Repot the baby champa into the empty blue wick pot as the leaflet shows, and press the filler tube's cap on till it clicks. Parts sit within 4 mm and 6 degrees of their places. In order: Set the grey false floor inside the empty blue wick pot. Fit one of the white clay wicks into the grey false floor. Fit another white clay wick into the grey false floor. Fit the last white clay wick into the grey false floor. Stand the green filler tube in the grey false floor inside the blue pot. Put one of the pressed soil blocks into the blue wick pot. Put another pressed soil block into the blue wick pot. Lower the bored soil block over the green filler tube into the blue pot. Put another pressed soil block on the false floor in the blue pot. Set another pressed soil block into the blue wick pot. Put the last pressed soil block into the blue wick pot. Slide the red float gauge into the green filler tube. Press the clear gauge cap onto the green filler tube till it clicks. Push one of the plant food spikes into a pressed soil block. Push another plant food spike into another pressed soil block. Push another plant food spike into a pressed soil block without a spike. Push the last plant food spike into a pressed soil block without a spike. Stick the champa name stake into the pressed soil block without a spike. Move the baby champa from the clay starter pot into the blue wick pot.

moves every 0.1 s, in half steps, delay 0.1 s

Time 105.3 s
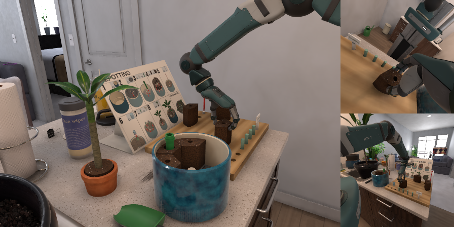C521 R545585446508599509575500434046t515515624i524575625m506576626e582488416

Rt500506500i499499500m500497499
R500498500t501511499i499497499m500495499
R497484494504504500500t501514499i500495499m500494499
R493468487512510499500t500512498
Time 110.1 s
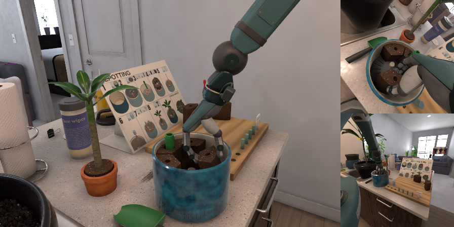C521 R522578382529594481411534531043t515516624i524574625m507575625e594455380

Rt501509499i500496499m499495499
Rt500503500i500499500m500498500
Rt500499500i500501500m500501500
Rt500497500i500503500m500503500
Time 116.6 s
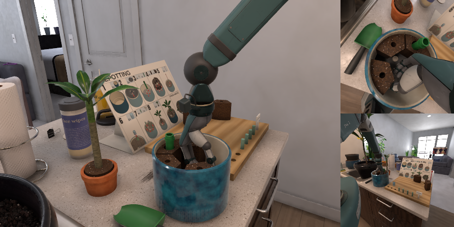C521 R520584377540580455447560560027t515526624i524567625m507567626e583466380

R498500496500516502500
R496500496500516502500
R496500496500514500500
R498500496500514498500
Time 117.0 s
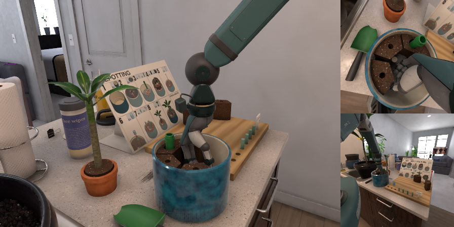C521 R519584376533580450455560566026t515526624i524567625m507567626e583465379

R498500498500514500500
R498500498500512500500t501500500
R498498498500512500500
hold
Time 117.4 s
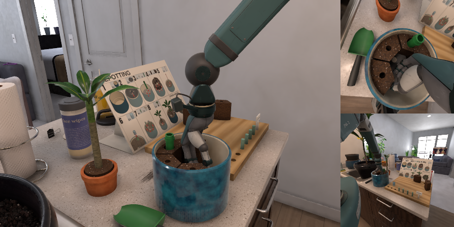C521 R518584375528580447463560571026t515526624i524567625m507567626e583465379

Rt501500500
R500500500
hold
Rt501494500i500506500m500506500
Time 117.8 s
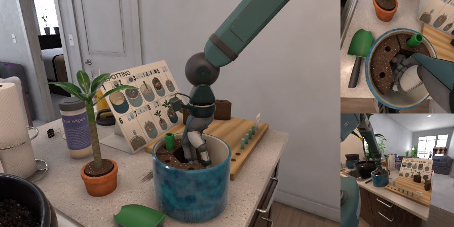C521 R518584375526580446465560572026t515527624i524567625m507567626e583465379

R500492504500494500500t501480500i500517500m500518500
R501478510500488500500t501470499i500522500m500522500
R501448508500490500500t500480499
R499422510500498500500t499493499m500508499
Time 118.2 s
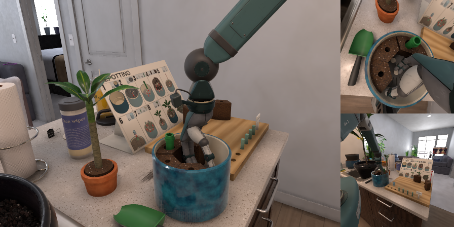C521 R518580376529580447461560570069t516503625i524587626m507587626e584464379

R495418533500506500500t499501500
R489430561500510500500i500501500
R486456588500514498500
R487478600500518498500
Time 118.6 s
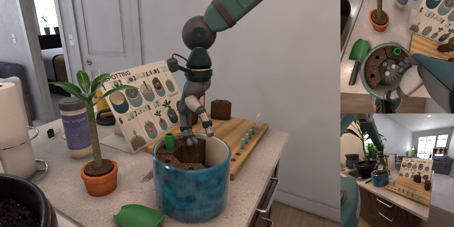C521 R517564386526580446464560572075t515502624i524591625m507591625e591458382

R491496605500518500500
R495504605500518500500
R501508604500518500500
R504508606500518500500
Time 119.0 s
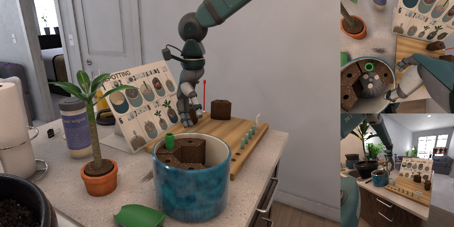C521 R515563406520580443474560575075t515502624i524591625m507591625e590461392

R510508606500518500500
R514508605500518502500
R519508603500518502500
R523508602500518500500
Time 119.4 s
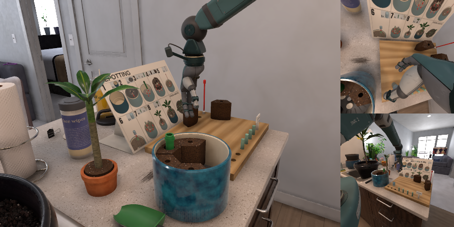C521 R517565432511580441486560579075t515502624i524591625m507591625e590466403

R527508602500516500500
R531510600500516500500
R535508599500518500500
R539508599500518502500
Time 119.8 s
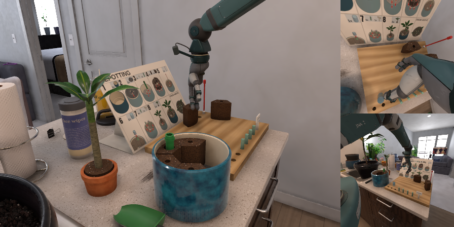C521 R523567454503580440497560580075t515502624i524591625m507591625e592471414

R543508597500516502500
R547506594500516500500
R550508592500516500500
R552508592500516502500
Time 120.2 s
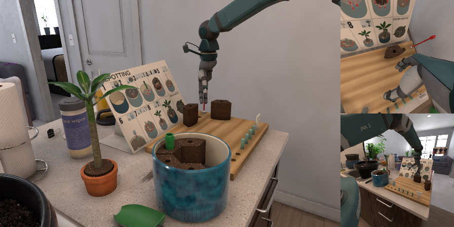C521 R533568476495580440507560579075t515502624i524591625m507591625e596476424

R556508589500516500500
R560508587500516500500
R562510581500516500500
R561512575502514500500
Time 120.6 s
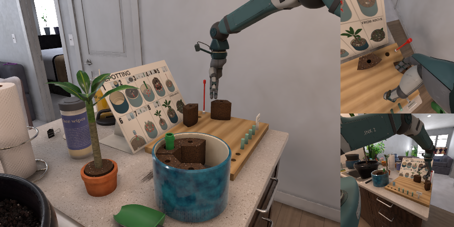C521 R546570495488580441517561578075t515502624i524591625m507591625e601483434

R549514556502510500500
R533512537500508500500
R516508519
hold
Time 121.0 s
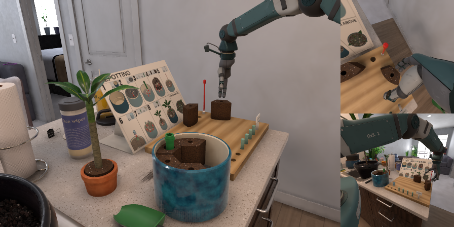C521 R555573506483580442523560576075t515502624i524591625m507591625e606488441

hold
hold
R500518500
R500538500
R500556500
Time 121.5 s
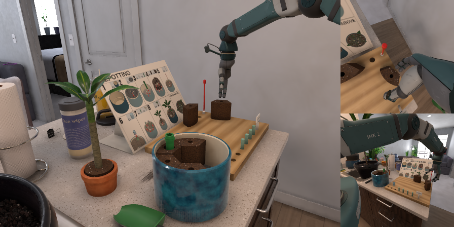C521 R555575506483580442522560577075t515502624i524591625m507591625e606490441

R500566498
R500560498
R500542500
R500520500
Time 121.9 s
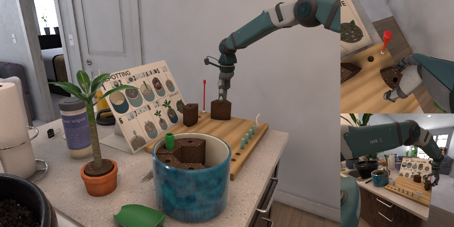C521 R555588506483580442522560576075t515502624i524591625m507591625e605496443

hold
hold
hold
Rt500506500i500495500m500495500
hold
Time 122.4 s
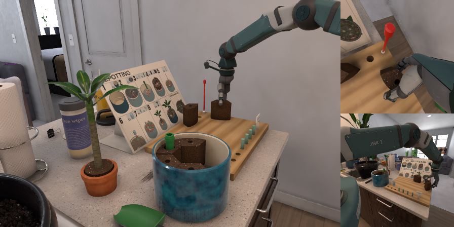C521 R555590506483580442522560576075t515502624i524591625m507591625e605498444

Rt500506500i500496500m500495500
Rt500505500i500495500m500495500
Rt500501500m500495500
Rt500501500i500501500m499500500
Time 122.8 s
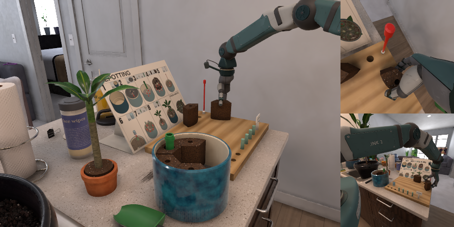C521 R555590506483580442522560577064t515507624i524586625m507586625e605497444

Rt500507500i500499500m499499500
Rt500513500i500496500m500497500
Rt501515500i499494500m500495500
Rt500512499m500494499
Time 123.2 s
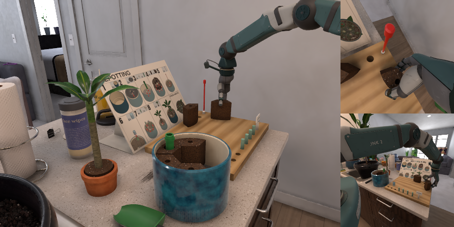C521 R555590506483580442522560577060t515510624i524585625m506585625e605497444

R500500500t500510499i499491499m500490498
R500498500i500491499
R500494500t500509499i500491499m500490499
R500490500m500492499
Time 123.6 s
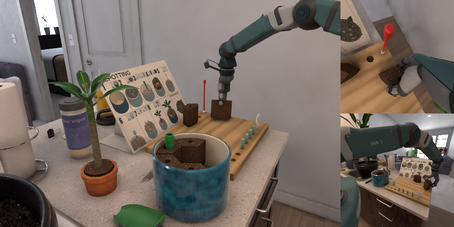C521 R555590506483580442522560577048t515517624i523580625m506580625e605497444

R500488500t500512498i500493499m500493499
R500488500
R502488500
R502484500
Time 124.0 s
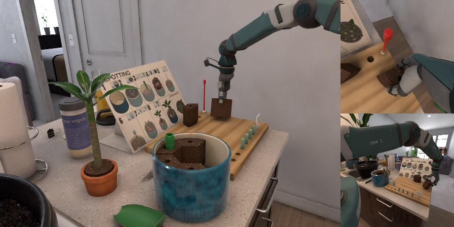C521 R555588506483580442522560577045t515518624i524577625m507578625e605496443

R500486500
R500492500
hold
hold
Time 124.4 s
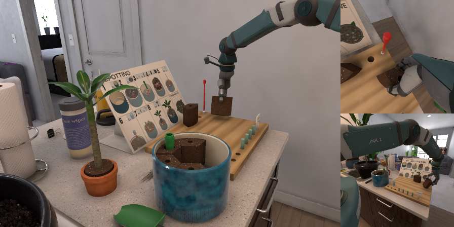C521 R555585506483580442522560577045t515518624i524577625m507578625e605495443

R489488487500494500500
R475476472500486500500t502512499m499493499
R457468452500474500500
R444466433500464500500
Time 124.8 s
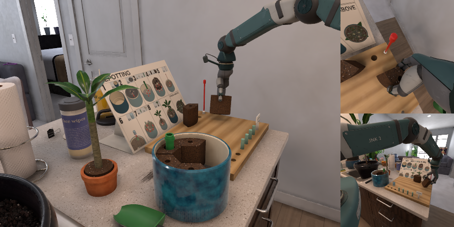C521 R553583503486580441519560578045t515518624i524577625m507578625e604492441

R438468419500458500500
R440468415500458500500
R442468411500456500500
R446470409500456500500
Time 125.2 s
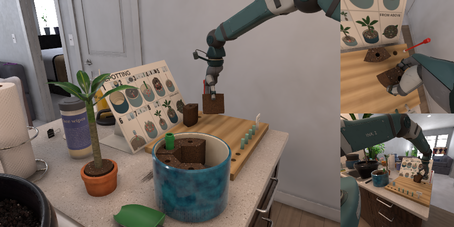C521 R540576487504580440495560580045t516518625i524577625m506577625e598485433

R450470408500456500500
R453470406500454502500
R457468403500454502500
R459468401500454500500t500512498
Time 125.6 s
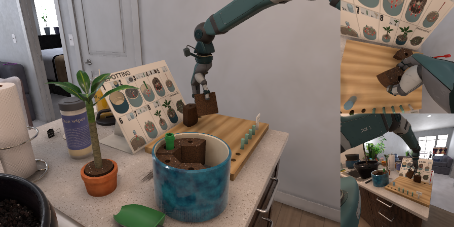C521 R530569467524580445467559574045t516518625i524577625m506577625e593477422

R463468401500454500500
R469470398500454500500
R475470398500454500500
R477468396500452500500
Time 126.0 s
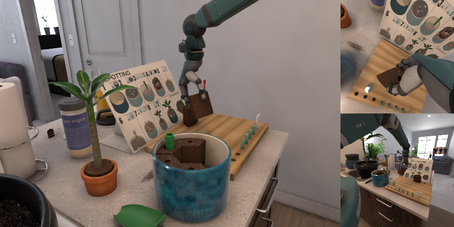C521 R522563445541581458444559558045t515518625i524577625m506577625e590470410

R481468395500452500500
R486468395500452500500
R492468394500450500500
R494466394500450500500
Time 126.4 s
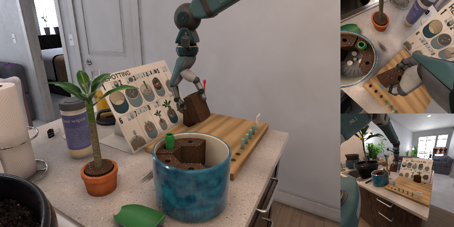C521 R518556423553581476426559533045t515518624i524577625m506577625e589464398

R500470392500450500500
R504478391500450500500
R511496397500450500500
R514516406500454500500
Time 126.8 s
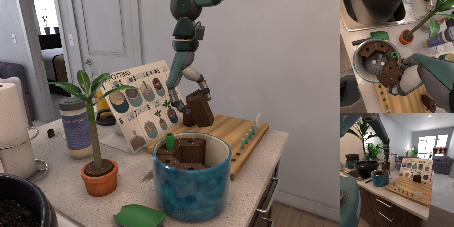C521 R518550400558581498419558503045t515518624i524577625m506577625e592458386

R509530439500470500500
R503536472500486500500
R501526492
R502508500500500500500
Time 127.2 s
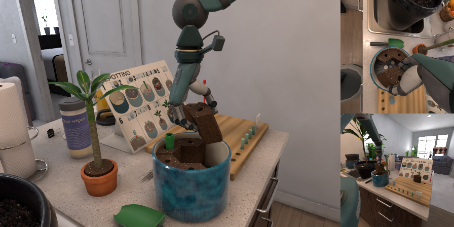C521 R519554386557581513420558484045t515518624i524577625m506577625e591457380

R502500500
R502498500500500500500
R500502500
R500520502
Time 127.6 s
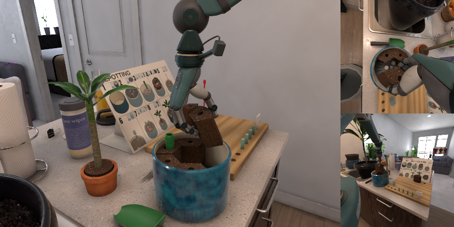C521 R519557386557581513420558483045t515518624i524577625m506577625e591457380

R504540502
R506556501
R508564501t500512498i499494500m501492498
R510564501
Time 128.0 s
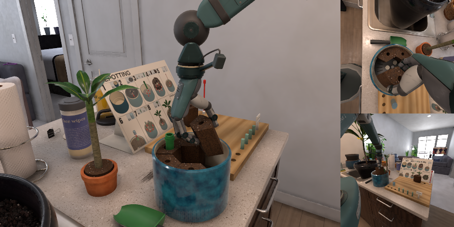C521 R520564386557581513421558483045t515518624i524577625m506577625e588460380

R508558501
R506548501
R504536502
R502528502
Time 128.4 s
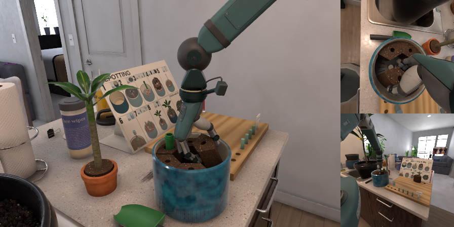C521 R522577386557581513421558483045t515518624i524577626m507577625e584464380

R500522500
R500514500
hold
hold
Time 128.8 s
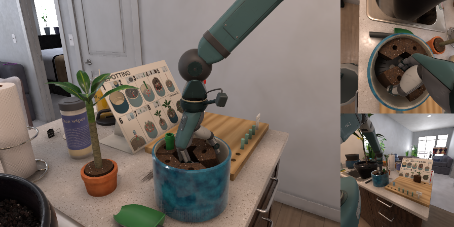C521 R522582386557581513421558483045t515517624i524576626m507577625e582467381

Rt500510498i499496499m499495499
Rt500503500i500499500m500498500
Rt500499500i500501500m500501500
Rt500497500i500503500m500503500
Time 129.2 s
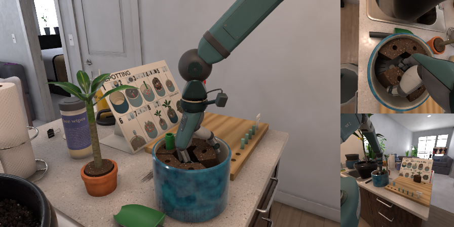C521 R522582386557581513420558483046t515516624i523576625m507577625e582467381

Rt500496500i500505500m500505500
hold
Rm500501500
hold
